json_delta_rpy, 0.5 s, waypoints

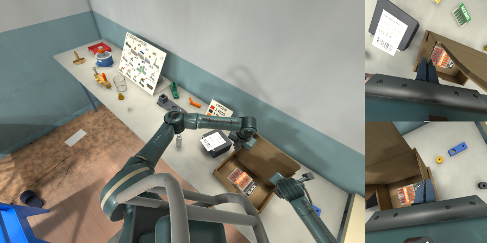R 546 -133 211, 54 -4 -84, -9 -100 -1, 2. L 553 109 212, 14 1 -99, 11 -99 1, 3. Base. Camera 46 -2 931, 45 45 -78, 74 -67 4

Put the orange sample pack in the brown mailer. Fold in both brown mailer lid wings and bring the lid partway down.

{"right": {"position": {"x": -41.8, "y": 0.5, "z": -38.9}, "rotation": {"roll": 1.4, "pitch": -20.5, "yaw": -1.0}, "grip": 0.00}, "left": {"position": {"x": -43.3, "y": -1.3, "z": -37.6}, "rotation": {"roll": -0.3, "pitch": -20.7, "yaw": 1.2}, "grip": 0.00}, "base": {"forward": -0.1, "left": 0.0, "turn_left": 0.0}}
